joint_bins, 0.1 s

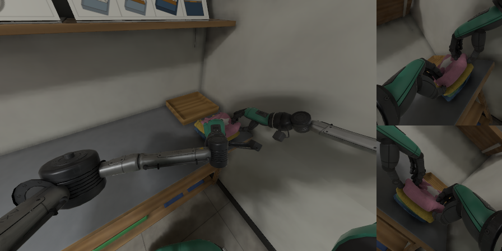R joints 28 84 -36 106 128 -19 -54, 537 -310 893, 36 27 -89, 72 52 45, 28, tips 15 25 124, 21 68 125, 4 68 125, -13 68 122, -28 71 109. L joints 71 2 -88 95 0 -76 91, 499 -204 889, 41 -26 -87, -88 13 -45, 27, tips 15 -26 124, 21 -68 126, 4 -68 125, -12 -68 121, -28 -70 109. Torso joints 225. Base. Head -9 34. Camera 152 -13 1281, 72 -12 -68, -15 -99 2

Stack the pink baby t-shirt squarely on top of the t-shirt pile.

129 127 128 127 127 126 129 74 128 128 128 128 128 128 128 128 128 128 128 128 128 128 128 128 128 128 128 128 128 128 71 128 128 128 128 128 128 128 128 128 128 128 128 128 128 128 128 128 128 128 128 128
